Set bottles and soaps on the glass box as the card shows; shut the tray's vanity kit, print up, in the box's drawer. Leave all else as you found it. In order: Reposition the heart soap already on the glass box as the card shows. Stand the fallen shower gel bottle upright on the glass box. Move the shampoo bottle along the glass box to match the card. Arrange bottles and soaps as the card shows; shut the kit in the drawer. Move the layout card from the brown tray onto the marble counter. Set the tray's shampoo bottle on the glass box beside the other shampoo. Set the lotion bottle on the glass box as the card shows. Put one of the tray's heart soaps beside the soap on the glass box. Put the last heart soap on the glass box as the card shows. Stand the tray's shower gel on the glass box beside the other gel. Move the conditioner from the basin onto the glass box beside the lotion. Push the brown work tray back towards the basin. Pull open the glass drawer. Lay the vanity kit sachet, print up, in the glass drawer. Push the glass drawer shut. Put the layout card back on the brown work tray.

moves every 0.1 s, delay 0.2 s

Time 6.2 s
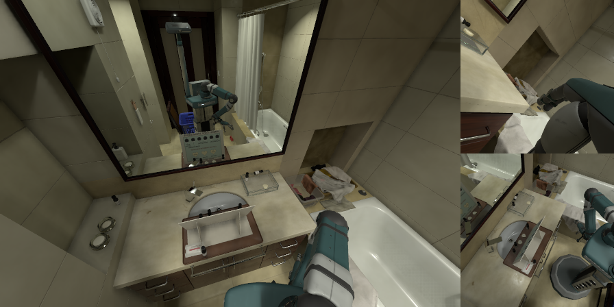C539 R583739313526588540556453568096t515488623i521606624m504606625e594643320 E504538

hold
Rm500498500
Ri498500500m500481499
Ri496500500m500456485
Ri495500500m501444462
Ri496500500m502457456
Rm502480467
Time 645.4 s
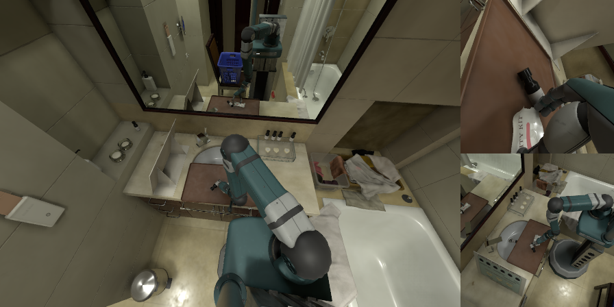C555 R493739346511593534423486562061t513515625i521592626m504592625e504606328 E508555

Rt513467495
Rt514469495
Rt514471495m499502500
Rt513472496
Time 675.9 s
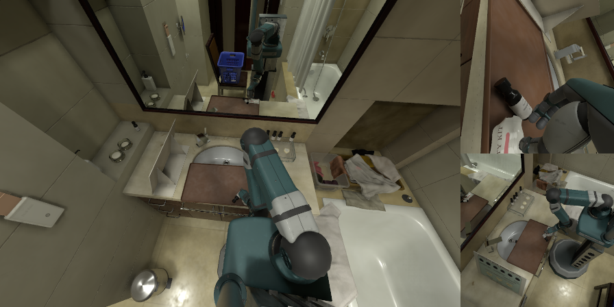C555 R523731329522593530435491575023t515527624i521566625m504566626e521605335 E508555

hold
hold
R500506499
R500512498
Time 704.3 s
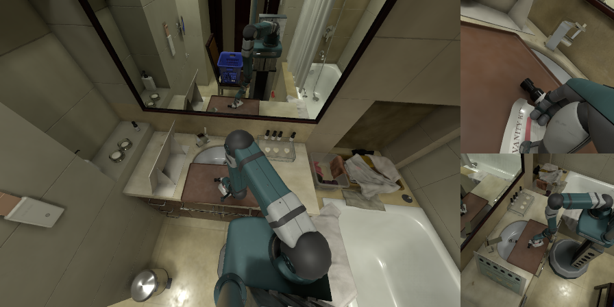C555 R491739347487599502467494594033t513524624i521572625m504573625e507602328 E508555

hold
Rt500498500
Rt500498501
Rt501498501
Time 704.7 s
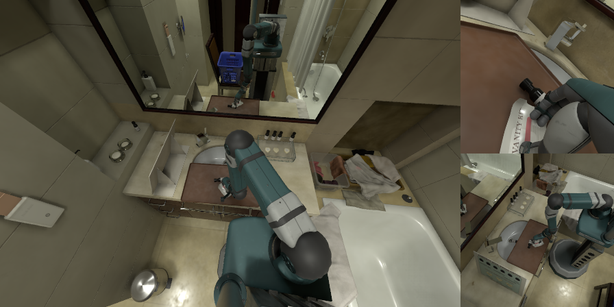C555 R491739347487599502467494594033t513523624i521572625m504571625e507602328 E508555

hold
Rt502497501
hold
hold
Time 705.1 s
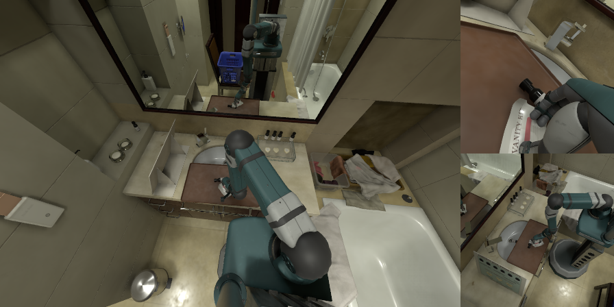C555 R491739347487599502467494594033t513523624i521572625m504571625e507602328 E508555

Rt502497500
hold
Rt503497500
hold
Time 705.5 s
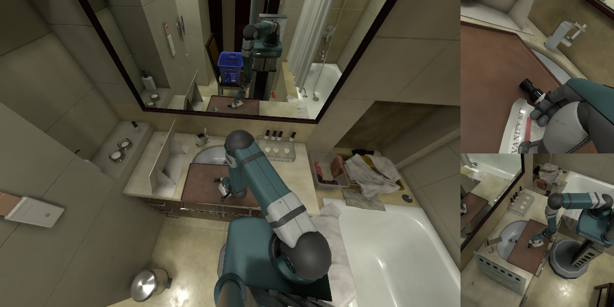C555 R491739347487599502467494594034t514522624i521572625m504571625e507602328 E508555

hold
hold
hold
hold
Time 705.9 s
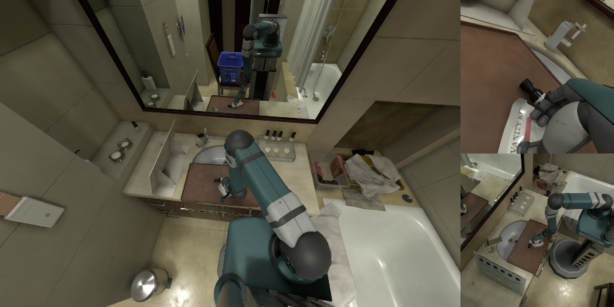C555 R491739347487599502467494594034t515522624i521572625m504571625e507602328 E508555

Rt502499501
hold
hold
hold
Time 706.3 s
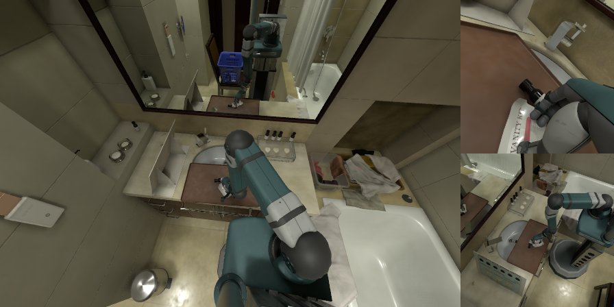C555 R491739347487599502467494594034t515522624i521572625m504571625e507602328 E508555

hold
hold
hold
hold
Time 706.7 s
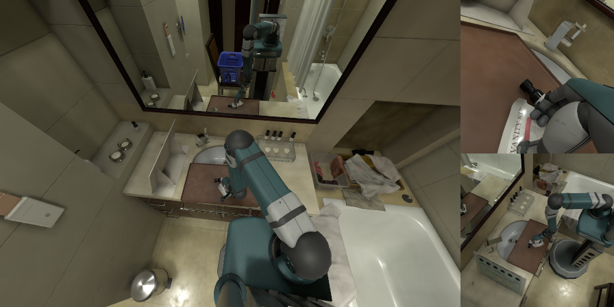C555 R491739347487599502467494594034t515522625i521572625m504571625e507602328 E508555

Rt501499500
hold
hold
hold
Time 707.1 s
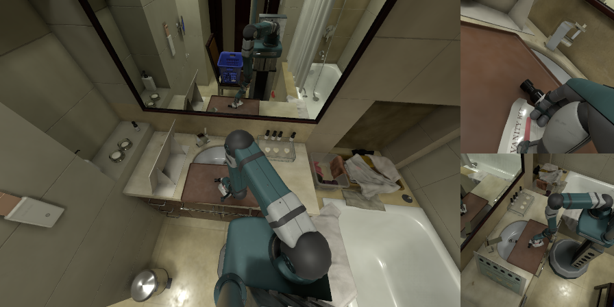C555 R491739347487599502467494594034t515522625i521572625m504571625e507602328 E508555

hold
Rm500501500
hold
hold
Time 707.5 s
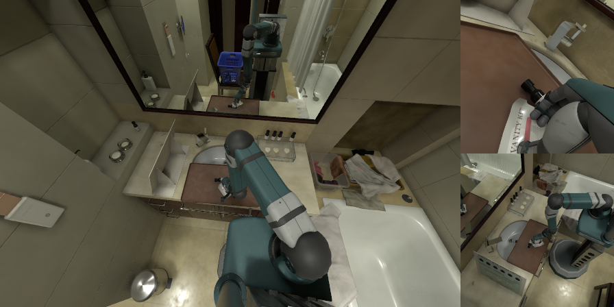C555 R491739347487599502467494594034t515522624i521572625m504571625e507602328 E508555

hold
hold
Rt502499500
hold
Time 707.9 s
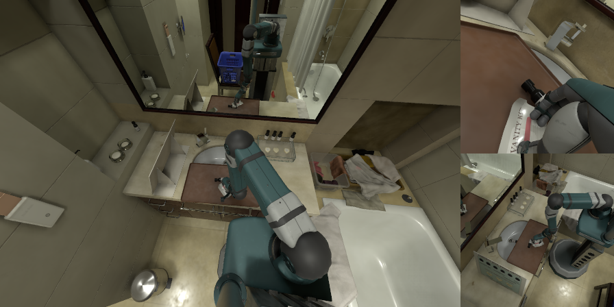C555 R491739347487599502467494594034t515522624i521572625m504571625e507602328 E508555

hold
hold
hold
R501495500500499499500
